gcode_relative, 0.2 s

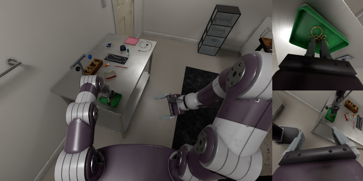R 332 -117 343, 20 69 -69, 89 17 43, 94. L 604 233 39, 35 3 -94, -8 100 0, 20. Base. Camera 18 1 898, 61 1 -79, 1 -100 0

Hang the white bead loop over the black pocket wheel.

T2 G91 G1 X-5.7 Y0.4 Z26.2 A0.0 B0.1 C0.8 S20.1
